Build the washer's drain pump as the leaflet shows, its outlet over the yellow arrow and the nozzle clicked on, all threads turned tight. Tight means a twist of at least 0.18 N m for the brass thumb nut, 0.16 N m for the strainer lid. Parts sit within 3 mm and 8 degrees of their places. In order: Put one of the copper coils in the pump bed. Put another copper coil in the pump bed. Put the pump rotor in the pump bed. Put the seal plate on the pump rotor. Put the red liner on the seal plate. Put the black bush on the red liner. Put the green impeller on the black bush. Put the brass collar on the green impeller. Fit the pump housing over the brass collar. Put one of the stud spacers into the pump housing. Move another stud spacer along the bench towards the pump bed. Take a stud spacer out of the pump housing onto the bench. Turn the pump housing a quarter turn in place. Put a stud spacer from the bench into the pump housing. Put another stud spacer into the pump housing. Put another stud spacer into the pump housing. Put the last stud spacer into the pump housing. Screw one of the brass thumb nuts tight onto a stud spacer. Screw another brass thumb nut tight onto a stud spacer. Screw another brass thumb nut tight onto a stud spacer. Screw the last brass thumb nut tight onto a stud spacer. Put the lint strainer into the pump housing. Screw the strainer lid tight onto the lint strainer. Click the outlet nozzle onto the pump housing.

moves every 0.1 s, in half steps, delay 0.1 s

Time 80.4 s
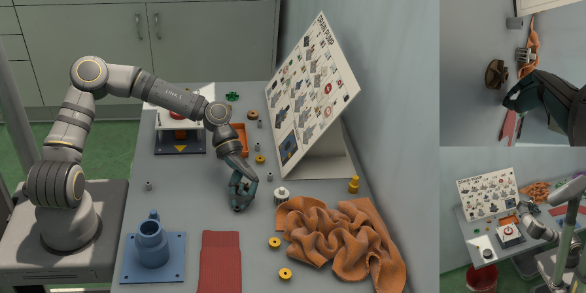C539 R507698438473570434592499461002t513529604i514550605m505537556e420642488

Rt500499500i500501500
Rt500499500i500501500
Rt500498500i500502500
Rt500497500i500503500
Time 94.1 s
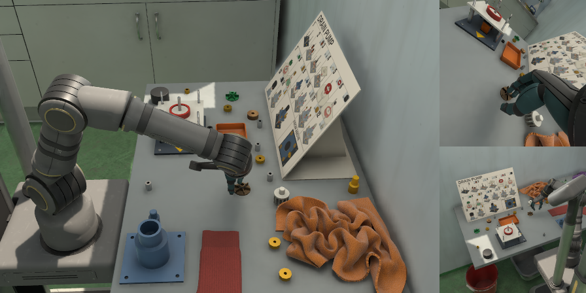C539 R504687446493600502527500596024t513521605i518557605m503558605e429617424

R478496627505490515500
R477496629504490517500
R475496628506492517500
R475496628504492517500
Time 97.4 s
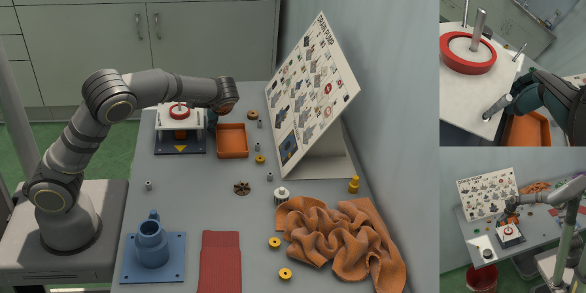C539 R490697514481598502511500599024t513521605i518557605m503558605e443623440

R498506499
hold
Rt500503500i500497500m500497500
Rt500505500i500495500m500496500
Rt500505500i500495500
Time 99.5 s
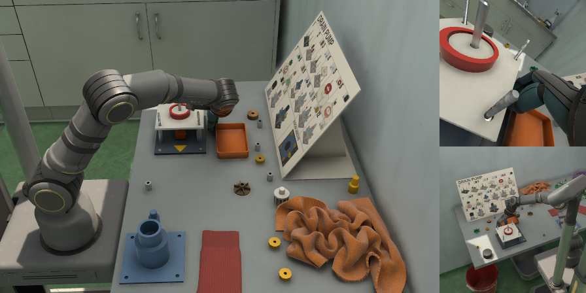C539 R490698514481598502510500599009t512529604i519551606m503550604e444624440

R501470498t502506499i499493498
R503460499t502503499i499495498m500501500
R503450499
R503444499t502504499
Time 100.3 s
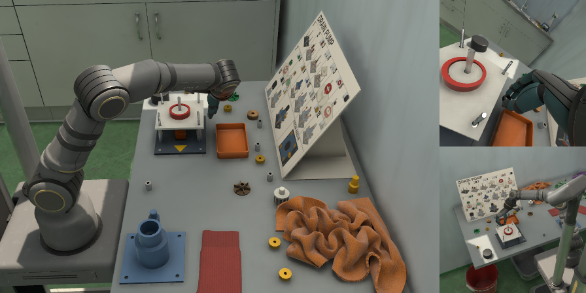C539 R490685514481598502511500599011t513527604i518551605m503552605e440621440

hold
R501496498
hold
hold
R499492497500506500500
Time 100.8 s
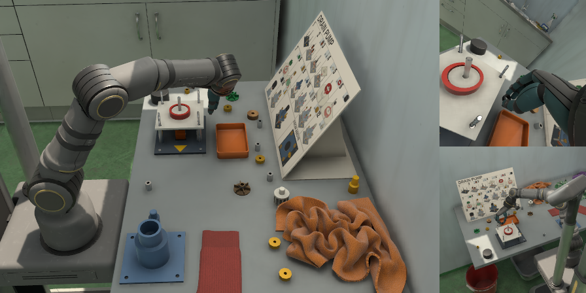C539 R491682514481598502510500599012t513527604i518551605m503552605e439621440

R499484497500514500500
R493474497500524500500
R486466497500532500500
R474456494500540500500
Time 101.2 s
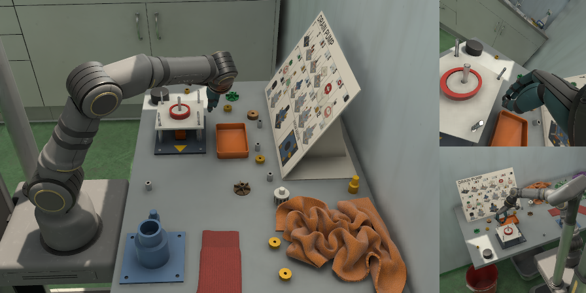C539 R490679514481598504519500598012t513527604i518551605m503552605e436619440

R464452492500544500500
R450448491500546500500
R440448489500546500500t500507498
R433448489500546500500t500508498i499495499m500499500
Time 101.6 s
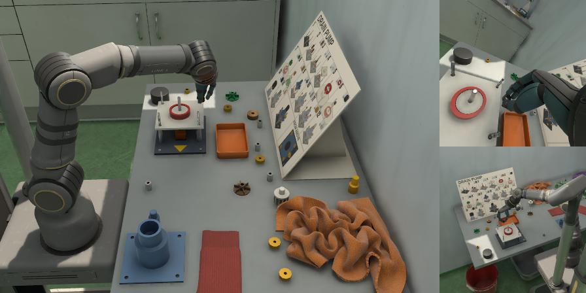C539 R483671513483598508543500590011t513527604i518551605m503552605e423614439

R432454488500546500500t500509498i499494499
R442464490500542500500i500492498
R454478490500538500500t502509497i500491497m500499499
R473492493500530500500t502508498
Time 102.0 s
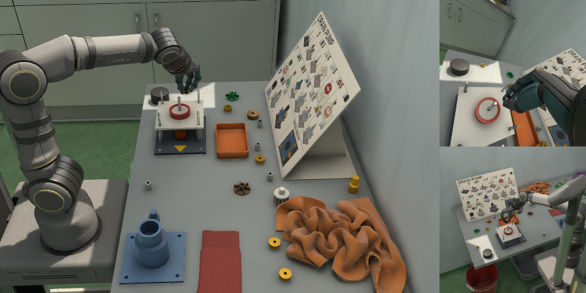C539 R472664512486598513565500576010t512529604i518551606m503551605e402612440

R483502495499520502500t502504499i499494498m500501500
R493510497499512502500t501503499i499495498
R497512497
R501510498t501505499
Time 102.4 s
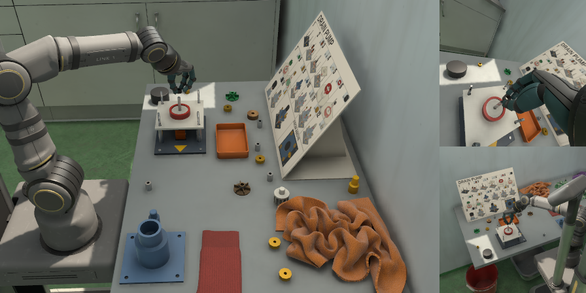C539 R469664511487598514574500567011t513527605i518551605m503552604e394613440

R501508498i500496499
hold
hold
hold
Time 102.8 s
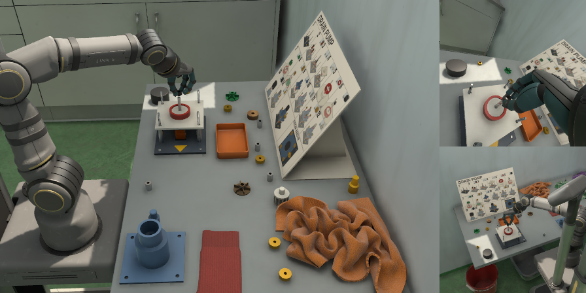C539 R469666511487598514574500567011t513528605i518551605m503552604e394613440

R500504500
R500508500499500502500
R500512500
R503514499
R503516499499500502500
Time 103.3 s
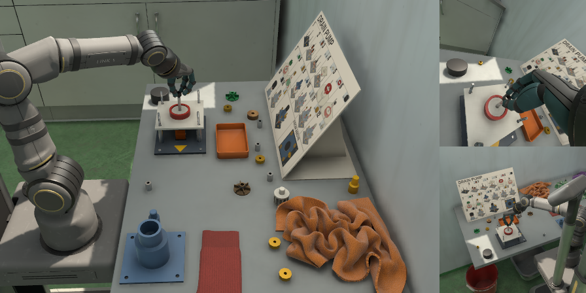C539 R469667511486598514574501567011t513528605i518551606m503552604e394613440

R501520498
R501528498
R501536498
R503540499
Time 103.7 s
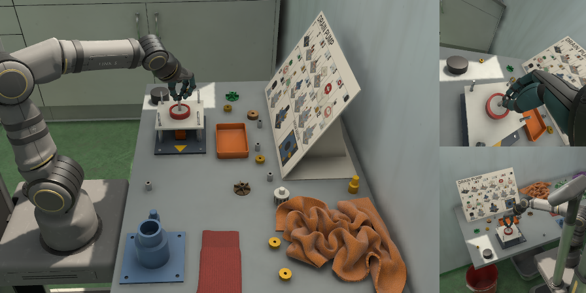C539 R469670511486598513574502567011t513528605i518551606m503552604e395613440

R501538498
R500532500
R500524500
hold
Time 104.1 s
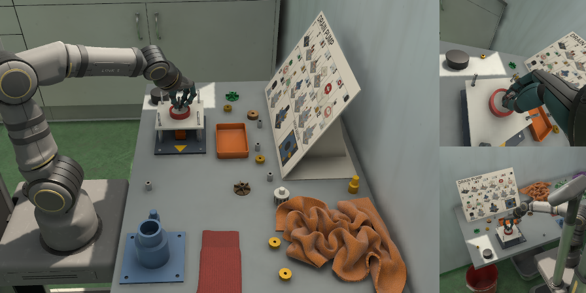C539 R469677511486598513574502567011t513528605i518551606m503552604e397612440

hold
hold
Ri500494498
Rt501506498
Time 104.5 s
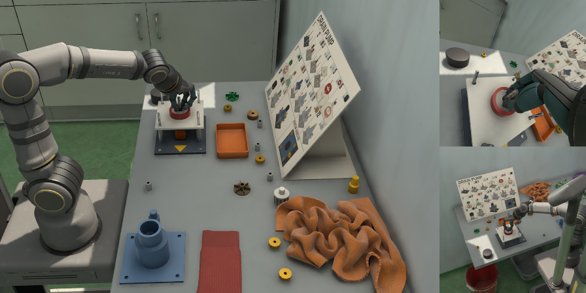C539 R469678511486598513574502567011t513528605i518551606m503552604e398612440

Rt501505498
Rt501503499i499498499
R501496498t500500501i499500500
R501494498t500499500i500501500m500501500
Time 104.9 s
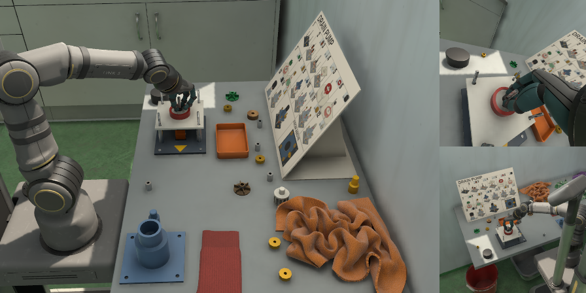C539 R469678511486598513574502567011t513528604i518551605m503552604e398612440

R503492499t500499500i500502500m500502500
R503492499499500502500t500498500i500502500m500503500
R503490499495498507500t500498500i500502500m500501500
R502490501488498515500t500497500m500499500
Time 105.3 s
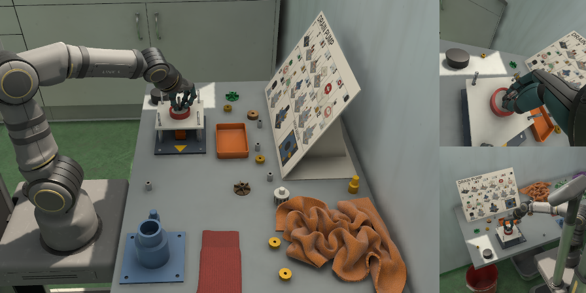C539 R469677511486598513574502567015t512526605i518553605m503554604e398612440

R503490503480496522500t500498500m500500501
R498492521479498522500t500495500i500505500m500505501
R487490553483498510500t500490500i500510500m500511501
R478494588490500498500i500510500m500510500
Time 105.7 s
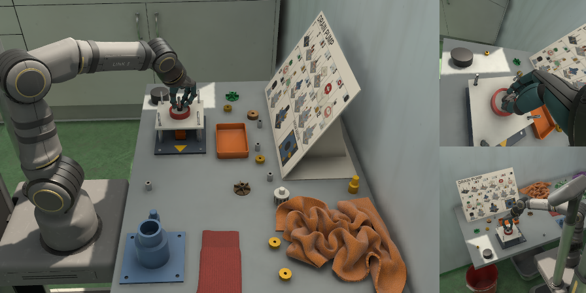C539 R469676512475597504572516567020t512523605i518556605m503555605e405612441

R476500615496500488500i500506500
R496508623500500483500
R533514618503500482500
R570518605503500482500
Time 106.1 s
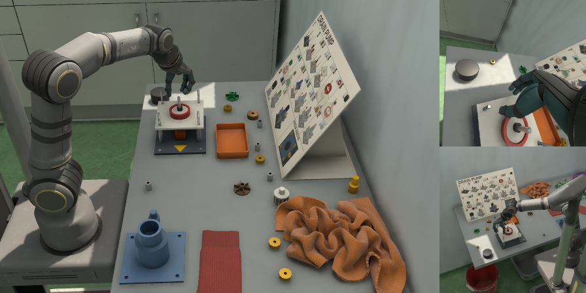C539 R466676529479598499573517567038t512514605i518565606m503565605e419614443

R598522589503502482500
R615524574502502484500
R624524562500502483500
R623524553500500483500
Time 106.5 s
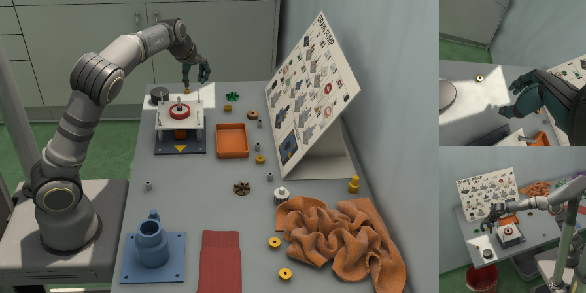C539 R479679546488599500574509566038t512514605i518565606m503565605e436623454

R616524548501500486500
R599526539501500486500
R575528528501500487500
R547526517
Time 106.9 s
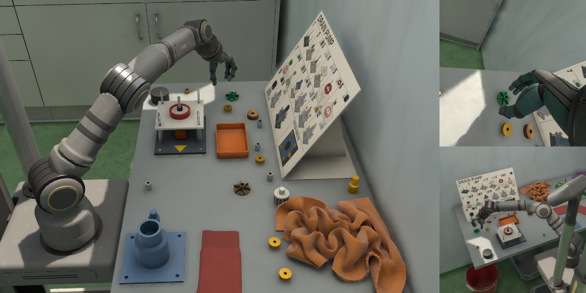C539 R499683555496600500575503566038t512514605i518565606m503565605e446636466

R523520507
R508516501
R503510499
hold
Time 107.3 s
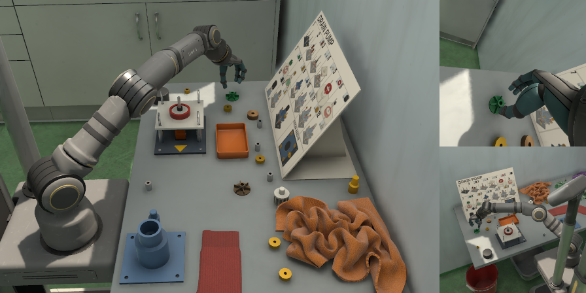C539 R505688557500600500575501566038t512514605i518565605m503565605e448641470

hold
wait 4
R499498497
hold
hold
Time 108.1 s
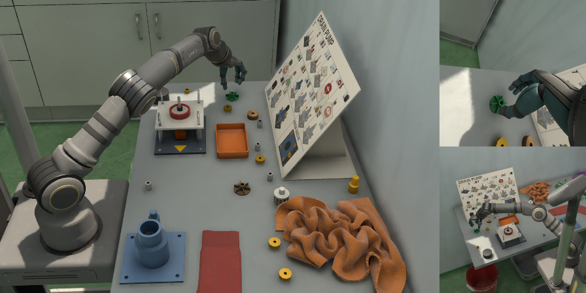C539 R505688557500600500575500566038t512514605i518565605m503565605e448641469

hold
R501512498
R499524497
R499534497
R499534497t501505500i500497500m500498500
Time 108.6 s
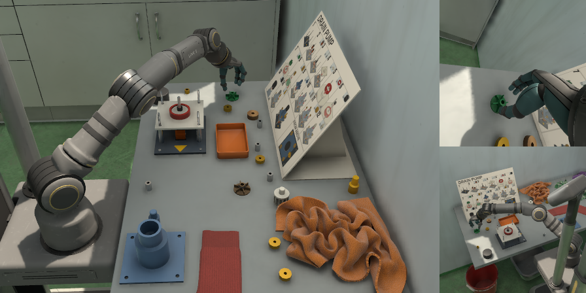C539 R505690557500600500575500566038t512514605i518565606m503565605e448641469

R501532498t501507500i500495500m500495500e508508497
R501526498i500495500
R501516498t500506500i500494500m500495500
Rt500505500i500494500m500495500
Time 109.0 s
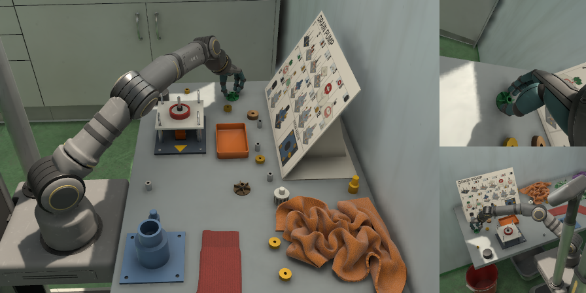C539 R505696557500600500575500566029t513519605i518561606m503561605e449642469

Rt500505500i500494500m500495500
Rt500505500i500494500m500495500
Rt500505500i500494500m500495500
Rt500506500i500494500m500495500
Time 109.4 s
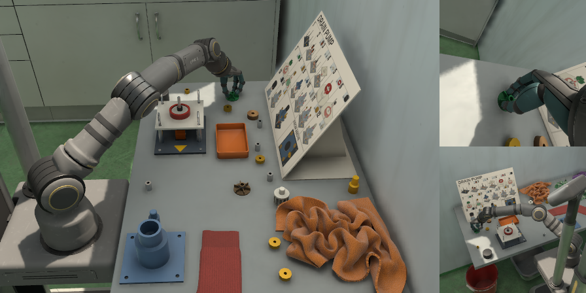C539 R505697557500600500575500566016t513525605i518554606m503555605e449642469

Rm500495500
Rt500501499i500499499m500497500
R500500500t500506498i499496498m500499499
Rt500511497i499493498m500499499
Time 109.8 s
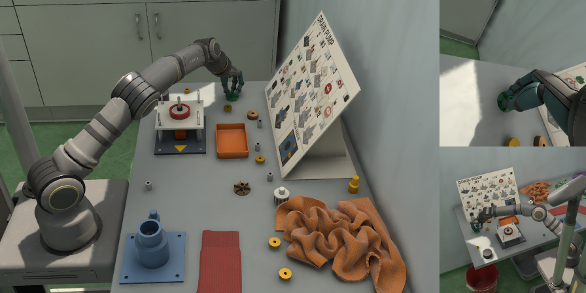C539 R505697557500600500575500566010t513527605i518550606m503551606e449642469

Rt501514495i499492497m500498498
Rt501513496m500497499
R501490498i500492497m501496498
R501472498
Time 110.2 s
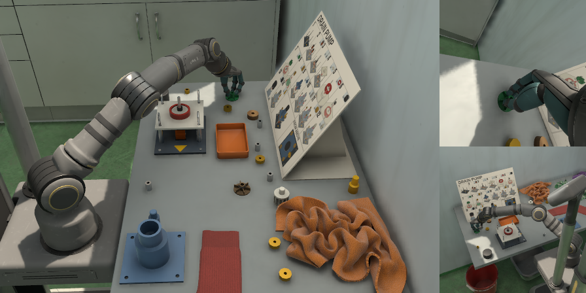C539 R505697557500600500575500566008t513530605i517549605m503551605e449642469

R501444498
R499418497
R495398491500502500500
R485384479
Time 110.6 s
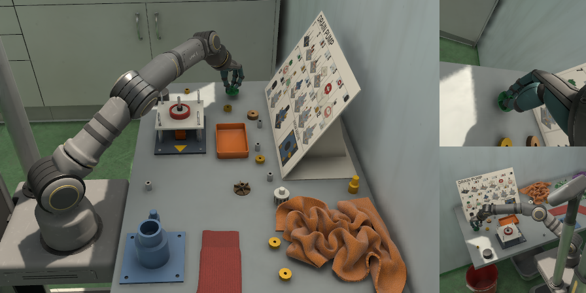C539 R505690557500600500575500566008t513530605i518549605m504551605e448641469

R473390466500510500500
R463412453500526500500
R453440440500538500500
R444460428500546500500
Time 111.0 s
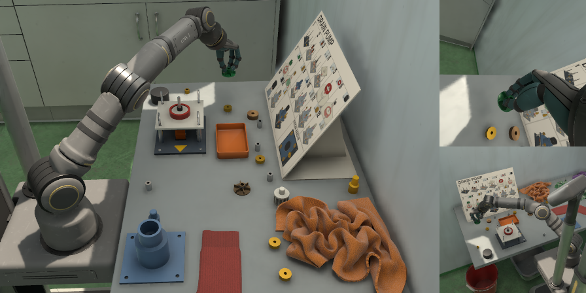C539 R501672553500600500578500562008t513530605i518549605m504551605e444634466

R437470419500548500500
R433476415500548500500
R431480413500548500500
R431480413499548502500
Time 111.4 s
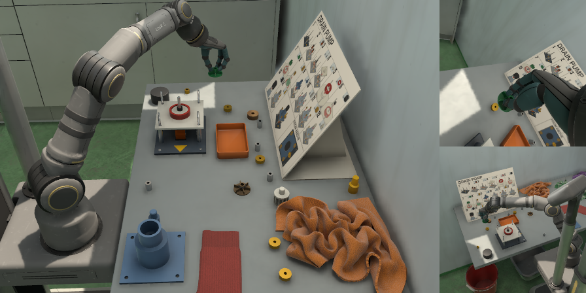C539 R491666540500600501592499539008t513530605i518549605m504551605e433622457

R430480410499548502500
R427480407497546501500
R428482409497544501500
R436488418499542502500
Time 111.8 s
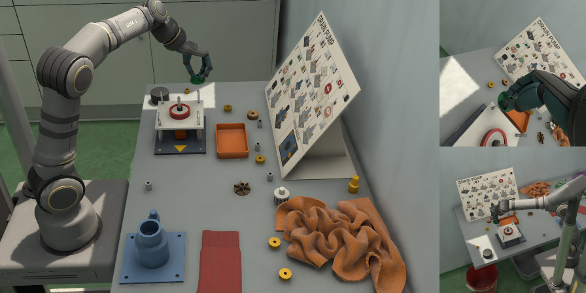C539 R479663526501600501599499512008t513530605i518549605m504551605e419614448

R452498438499536502500
R467506459499528502500
R483512478497518501500
R493514491
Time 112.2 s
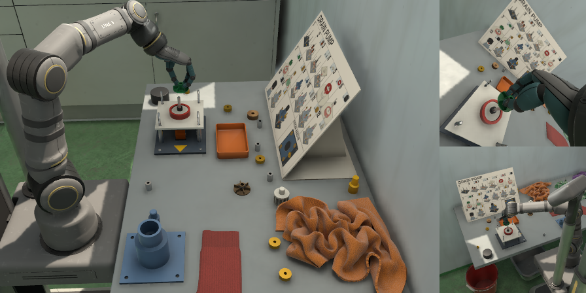C539 R470662514500600501599500490008t513530605i518549605m504551605e410612442

R500512496
R501510498
hold
hold
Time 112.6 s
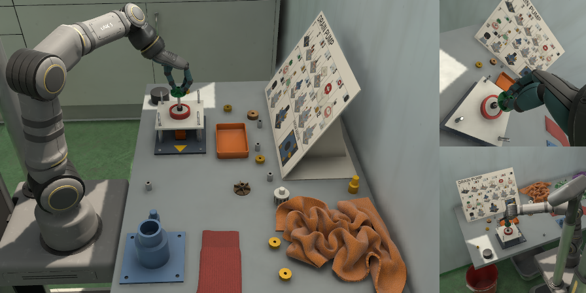C539 R469664513500600500599500486008t513530605i518549605m504551605e409612443

hold
hold
R501502498503500499500
R501506498504500500500
R501506498505500498500
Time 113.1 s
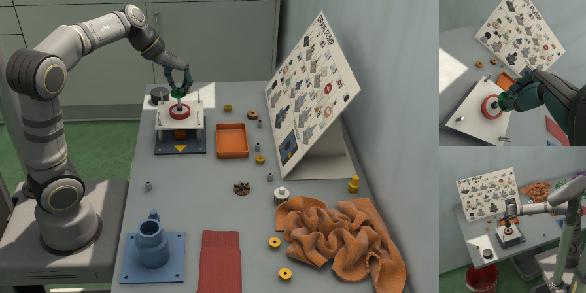C539 R469665513500600500599500486008t513530605i518549605m504551605e409612443

R501506498
R501508498503500499500
R501512498t502512496m499496499
R503514499
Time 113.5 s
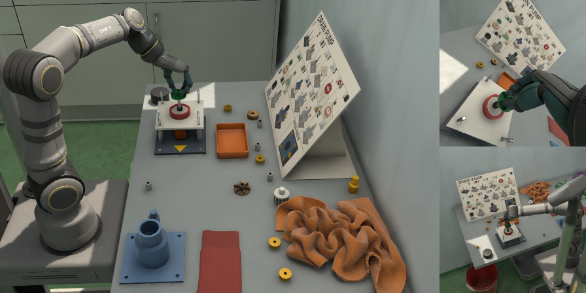C539 R469666513501600502599499486008t513530605i518549605m504551605e408612442

R503516499
R501518498
R501520498
R501520498t501507498i500496499m501497499
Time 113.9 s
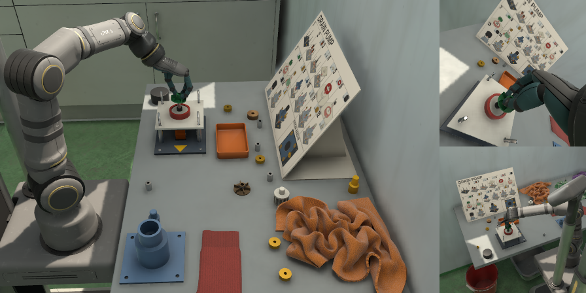C539 R469669513501600502599499486006t514531604i518548605m503551605e409612442

R501526498t501509498
R501526498t501510497i500495499
R501524498t501511496m500496498
R501520498t500508497i499496499m500497498
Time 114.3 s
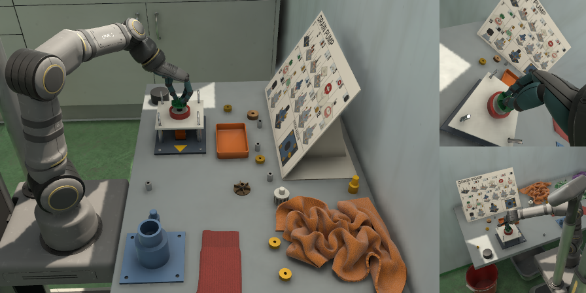C539 R469673513501600502599499486006t514531605i518547605m503551605e409612442

R501518498
hold
hold
Rt501510497m500497499
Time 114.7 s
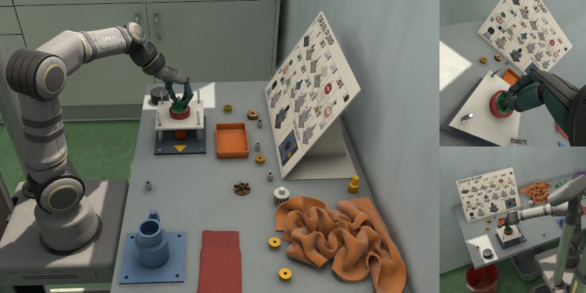C539 R469674513502600503599499486006t514530605i518547605m503551605e410612443

Rt501511496i500495498
Rm500496499
hold
hold
R503504499t500508498i500496499m500497499
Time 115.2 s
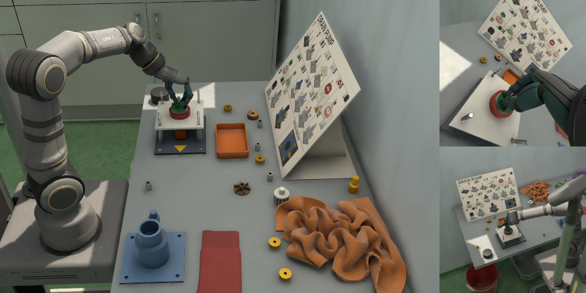C539 R469675513502600503599499486006t514530604i518547605m503551605e410612443

R503502499t500503500i500499500m500499500
R501500498t500499500i500501500m500501500
R500498500t500501500i499500500m500500499
R502490507500496500500t500500499i500501500m500501500
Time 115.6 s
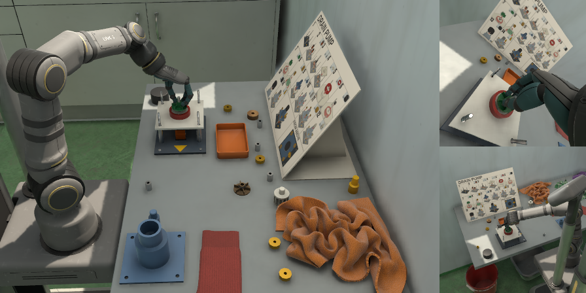C539 R469674513501600503599499486008t514529605i518548605m503551605e410612443

R503486520500492500500t500499499i500502500m500502500
R502490548500488500500t500496499i500505500m500505500
R503502574499484502500t500490500i500511500m500510500
R505516597499482502500m500506500
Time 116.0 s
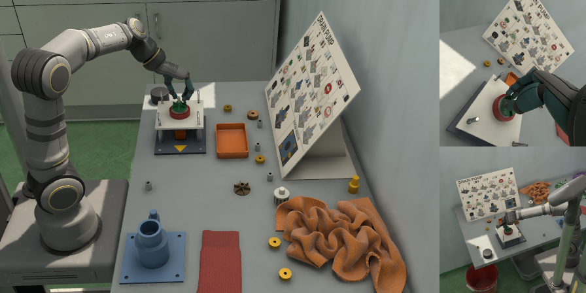C539 R469673518501600502600499491014t513527604i518551605m503555605e411613444

R505526607499480502500t499494500
R504530614500478500500m501500500e575544577
R504530615500478500500
R505530616500478500500
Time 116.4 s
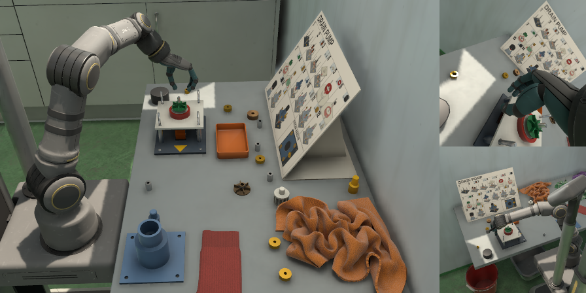C539 R469677536500600501600500502028t513519604i518559605m503560605e423617455

R504532615500480500500
R503534607500480500500
R502534591501482498500
R504530566501484498500
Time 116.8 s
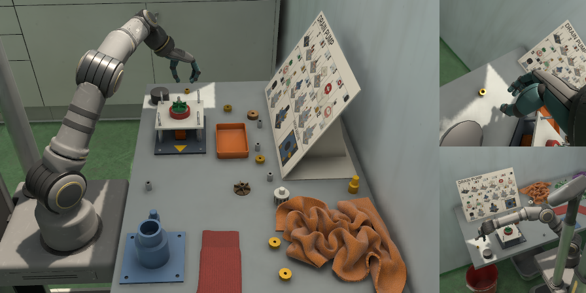C539 R470683556499600500599501514028t513519604i518559605m504560605e431628470

R502528544501488498500
R502522522
R501518509
R501512503
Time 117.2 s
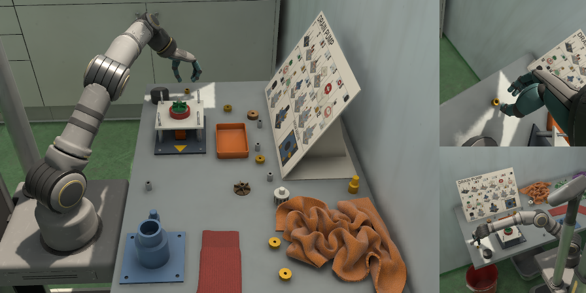C539 R470687563500600500598500520028t513519604i518559605m504560605e433635477

R501508498
R501504498
hold
hold
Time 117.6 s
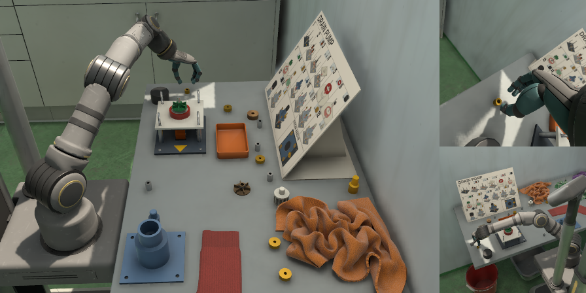C539 R470689563500600500598500521028t513519604i518559605m504560605e433636477

R501514498
R501528498
R501538498
R501538498t500502500i500498500m500498500
R500534500t500508500i500492500m500492500
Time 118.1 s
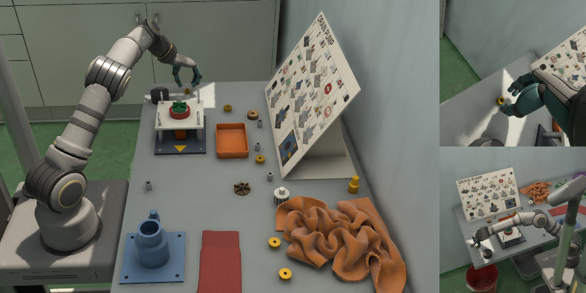C539 R470693563500600500598500521028t513519604i518559605m504560605e433636478

R501528498t500503500i500497500m500498500
R501518498t500505499i500497499m500499499
Rt500502500i500497500m500496500
Rt500502500m500496500
